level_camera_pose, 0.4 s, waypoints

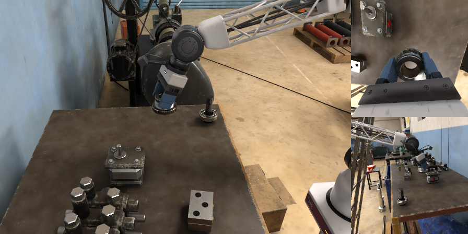R -37 484 805, -39 91 -13, -31 0 95, 57. Camera 1737, 1 57 82, 100 -1 0
R491621451461591487469500595057

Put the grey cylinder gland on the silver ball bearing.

R519623478460591491478500597037
